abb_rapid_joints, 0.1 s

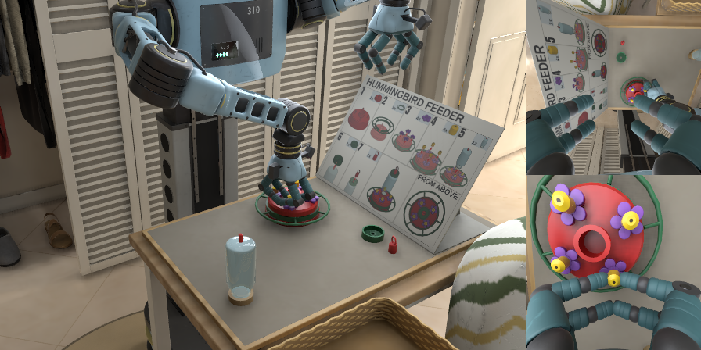R joints 87 18 -116 108 -102 66 -101, 354 -20 61, 0 0 -100, 97 24 0, 9, tips 19 -12 108, 19 13 108, -19 6 104, -19 -6 104. L joints 120 42 -98 100 -66 98 -31, 446 157 378, 0 0 -100, 0 -100 0, 45, tips 19 31 115, 19 -31 115, -19 -31 115, -19 31 115. Torso joints 724. Base. Camera 1225 -672 711, -73 50 -46, 55 83 1
T_ROB_R: MoveAbsJ [86.9,17.9,-115.5,107.6,-101.6,66.1,-101.2], vmax, fine, tool0;
T_ROB_R: g_MoveTo 8.8;
T_ROB_R: Set_thumb [18.6,-11.8,108.4];
T_ROB_R: Set_index [18.6,13.2,108.3];
T_ROB_R: Set_middle [-18.6,5.8,104.4];
T_ROB_R: Set_ring [-18.6,-5.9,104.3];
T_ROB_L: MoveAbsJ [119.7,41.9,-97.7,100.4,-66.2,98.1,-31.3], vmax, fine, tool0;
T_ROB_L: g_MoveTo 45.4;
T_ROB_L: Set_thumb [18.5,30.8,114.7];
T_ROB_L: Set_index [18.6,-30.8,114.7];
T_ROB_L: Set_middle [-18.6,-30.8,114.7];
T_ROB_L: Set_ring [-18.6,30.9,114.7];
Set_torso [724.3];
Set_base [0.0,0.0,0.0];

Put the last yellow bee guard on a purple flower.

T_ROB_R: MoveAbsJ [86.2,17.6,-116.0,106.9,-102.2,65.5,-101.3], vmax, fine, tool0;
T_ROB_R: g_MoveTo 0.0;
T_ROB_R: Set_thumb [18.6,-4.0,103.2];
T_ROB_R: Set_index [18.6,1.8,100.4];
T_ROB_R: Set_middle [-18.6,1.7,101.6];
T_ROB_R: Set_ring [-18.6,-1.9,101.6];
T_ROB_L: g_MoveTo 45.6;
T_ROB_L: Set_thumb [18.5,31.5,115.1];
T_ROB_L: Set_index [18.6,-30.9,114.7];
T_ROB_L: Set_middle [-18.6,-30.9,114.7];
T_ROB_L: Set_ring [-18.6,31.0,114.6];
